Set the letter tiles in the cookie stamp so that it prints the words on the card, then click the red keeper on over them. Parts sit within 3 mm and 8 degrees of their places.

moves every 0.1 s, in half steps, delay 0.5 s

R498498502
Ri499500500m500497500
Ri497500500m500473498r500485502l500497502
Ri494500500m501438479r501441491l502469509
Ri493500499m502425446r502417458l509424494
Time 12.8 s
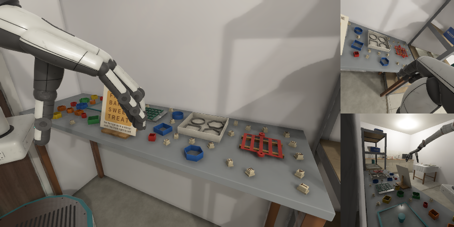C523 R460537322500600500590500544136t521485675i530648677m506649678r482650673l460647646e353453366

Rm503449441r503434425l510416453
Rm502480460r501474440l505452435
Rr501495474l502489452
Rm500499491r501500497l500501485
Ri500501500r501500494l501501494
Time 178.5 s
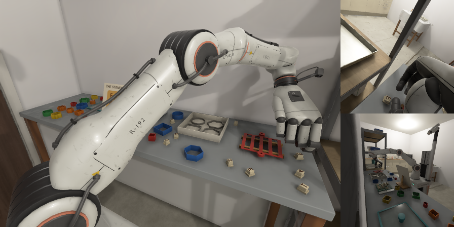C523 R600583363513599497480500402008t524545654i525588657m509562605r486557594l470555585e508512341

R497504500
Rt500504500i501495500
Rt500503500i500495500
Rt500503500i500495500
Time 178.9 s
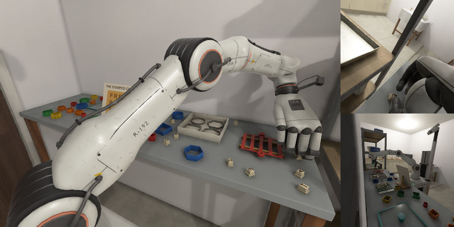C523 R601589363513599497479500402006t524547654i525586656m509562605r486557594l470555585e510513342

R498498499t500500499i500499499
Rt501503497i501496497m500500497r500500497l501501498
Rt501506496i501494496m500499495r500500496l501501496
R500498497t501507497r500500496
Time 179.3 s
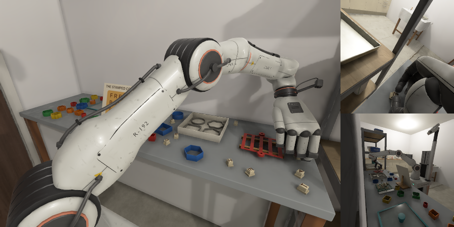C523 R601590363513599497480500402000t524551655i526581657m509562605r486557594l470555585e510513342

Rt501508497i502493497m500500495r500500496l501501496
Rm500500495r500500496l501501497
Rm500500496r500501496l501501497
Ri500492496m500500496r500501496l500501497
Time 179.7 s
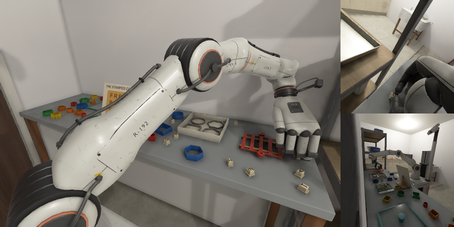C523 R601590363513599497480500402000t524550654i526580657m509562603r486557592l470556583e510513342

Rm500500496r500501496l500501497
R497486500m500500496r499501496l500501497
R496464499m500501497l500501497
R478448510500494500500m500502498r499502498
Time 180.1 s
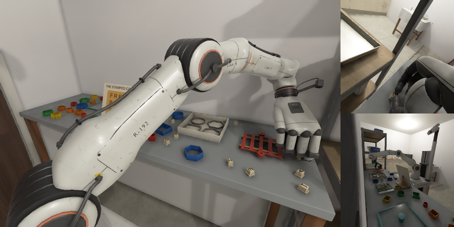C523 R601590363513599497480500402000t525551655i527580657m509561596r486557587l470557578e510513341

R449448530499480502500
R420460548497470503500
R404472561495466503500m500501499r500502499l500500499
R399482564495464503500
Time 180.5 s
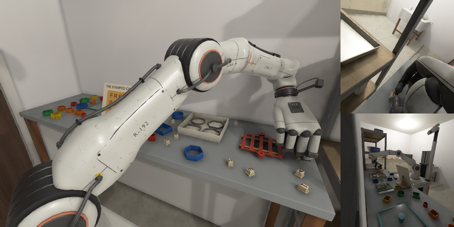C523 R601588363513599497480500402000t525551655i526580657m510562591r486558582l470559574e509512341

R401488565496466502500
R398490568497466503500
R398492568496468505500
R399494567496470505500
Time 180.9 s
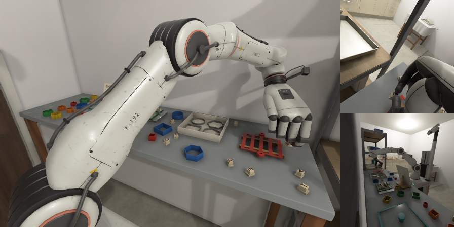C523 R589579371512599498496499400000t525551655i526580657m510563590r486560580l469559573e496500341

R401496565497470503500
R398496568497470503500
R398496568496472502500
R401498568496474502500
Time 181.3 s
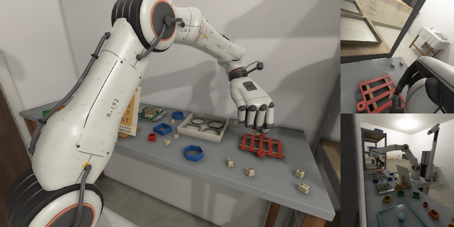C523 R567577386511599498522495403000t525551655i526580657m509564589r486561580l469559572e481491341

R401500568497474503500
R401500565497474503500
R399500567499474502500
R402500567499474502500
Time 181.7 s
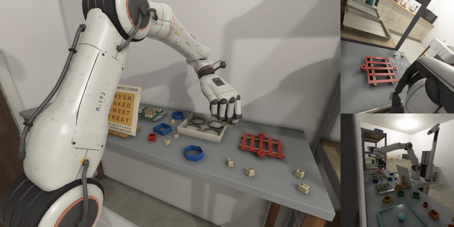C523 R545576401511599497544492410000t525551655i526580657m509564589r486561580l469559572e470488343

R402498567499476502500
R398498568499478502500
R401502565499478502500
R402502567499480502500
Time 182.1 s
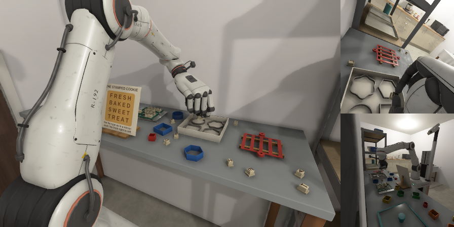C523 R523576416511599496561490421000t525551655i526580657m509564589r486561580l469559572e462489347

R401502565502484501500
R402504564502488501500
R404504561502492501500
R408506556502494501500
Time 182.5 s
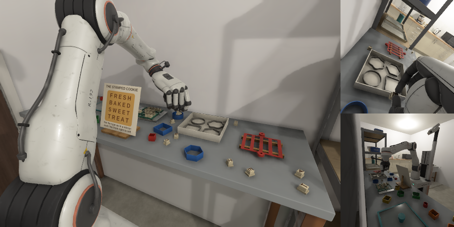C523 R501576431512599495574488434000t525551655i526580657m509564589r486561580l469559572e453492354

R422510547502496501500
R440512534502496501500
R461516522
R481514510503498503500
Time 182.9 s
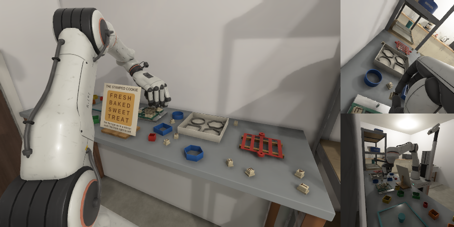C523 R479577446513599496581487443000t525551655i526580657m509564589r486561580l469559572e444501363

hold
hold
hold
hold
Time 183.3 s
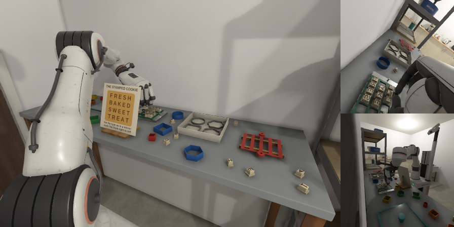C523 R464579455514599496583486445000t525551655i526580657m509564589r486561580l469559572e439508369

hold
hold
R503496497
hold
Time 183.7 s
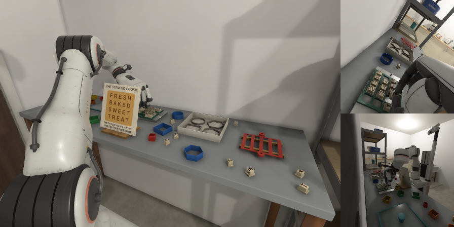C523 R461581456513599497583488446000t525551655i526580657m509564589r486561580l469559572e438510370

R503498497
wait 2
R503504497500496500500
R501510498500494500500
R501514498
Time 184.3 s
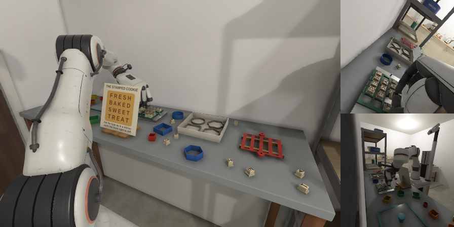C523 R462581456513599497583488446000t525551655i526580657m509564589r486561580l469559572e438509370

R500512497500498500500
R501510498
R501504498
R499502502502500501500
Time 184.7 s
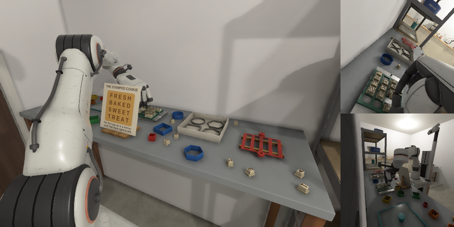C523 R462582456513599497584488447000t525551655i526580657m509564589r486561580l469559572e438509370

R497498503
R499500502
R501500498502500501500t500508496
R502502494507500504500
